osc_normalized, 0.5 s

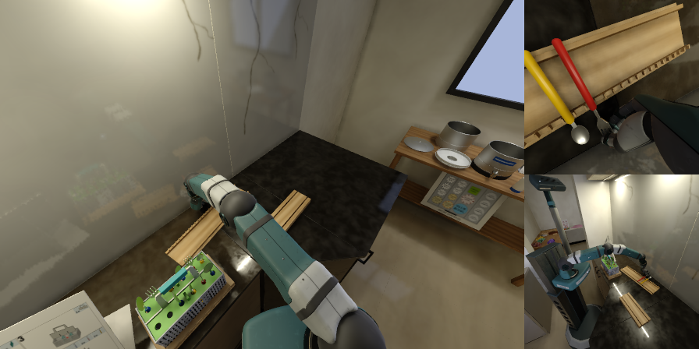R 694 397 31, 77 -8 -64, -55 43 -72, 0, tips 15 41 124, 24 54 125, 7 54 125. Base. Camera 23 166 820, 72 -7 -69, -10 -100 0

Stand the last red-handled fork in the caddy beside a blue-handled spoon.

[-0.001, -0.002, 0.198, 0.000, 0.000, 0.000, 1.00, 0.000, 0.000, 0.000, 0.000, 0.000, 0.000, 0.000, 0.000, 0.000, 0.000, 0.000, 0.000]
